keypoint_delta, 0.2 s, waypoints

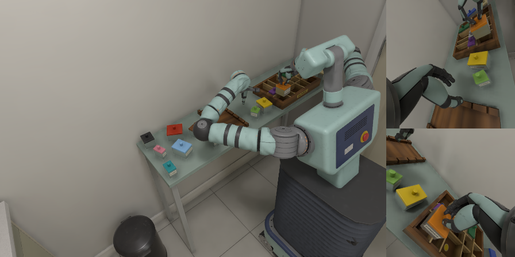R 381 838 1191, 1 100 -1, -62 2 78, 7, tips 13 30 103, 20 50 105, 5 50 105. L 153 836 1082, 0 100 0, -18 0 -98, 36, tips 13 -15 105, 20 -63 105, 6 -63 105. Base. Camera 978, -9 68 73, 99 13 0

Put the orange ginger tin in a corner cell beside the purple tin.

R501505501495499504503499493t501509497i499494498m500495498 L501500500t500500500i500500500m500500500 B500500500
